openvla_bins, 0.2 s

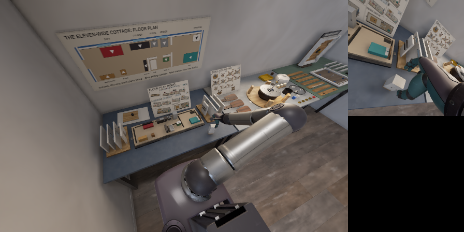R 341 57 976, 0 62 79, -1 -79 62, 67, tips 15 5 124, 23 88 125, 7 88 125, -10 40 66, -21 39 59. Base. Camera 944, 0 -62 -78

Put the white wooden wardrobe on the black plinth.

128 128 128 128 128 128 178 128 128 128 128 128 128 128 128 128 128 128 128 128 128 128 128 128 128
